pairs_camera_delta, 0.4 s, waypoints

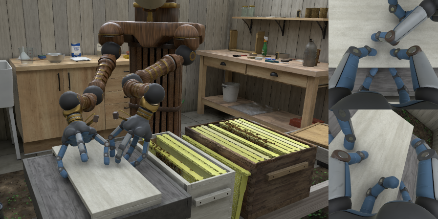R -283 210 1165, 34 86 -38, -93 27 -24, 132, tips 0 -69 179, 110 0 179, 3 82 179, 26 0 114. L -165 190 1236, -45 89 0, -88 -44 18, 63, tips 0 40 179, 40 0 179, -4 -43 180, -43 -4 179. Camera 1319, 2 -96 -28

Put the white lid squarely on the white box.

R: position x=+9 y=-1 z=+1 rotation rx=+0.7 ry=+0.4 rz=-0.7 grip=-15 thumb thumb_x=+0 thumb_y=+0 thumb_z=+0 index index_x=+0 index_y=+0 index_z=+0 middle middle_x=-7 middle_y=-30 middle_z=-2 ring ring_x=+0 ring_y=+0 ring_z=+0 | L: position x=-8 y=+0 z=-2 rotation rx=-0.1 ry=+0.0 rz=+0.7 grip=-15 thumb thumb_x=+0 thumb_y=+0 thumb_z=+0 index index_x=+0 index_y=+0 index_z=+0 middle middle_x=+10 middle_y=+8 middle_z=-2 ring ring_x=+8 ring_y=+9 ring_z=-1
